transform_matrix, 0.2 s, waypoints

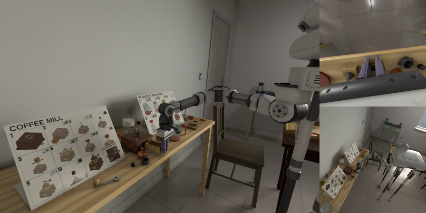R 757 75 43, -1 1 -100, 10 99 1, 14. Base. Camera 446 849 490, 40 -88 -24, -91 -42 3
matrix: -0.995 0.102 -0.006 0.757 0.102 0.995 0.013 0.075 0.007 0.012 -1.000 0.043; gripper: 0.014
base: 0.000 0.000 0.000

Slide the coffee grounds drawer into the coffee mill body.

matrix: -0.995 0.098 -0.004 0.758 0.097 0.995 0.012 0.074 0.005 0.012 -1.000 0.035; gripper: 0.000
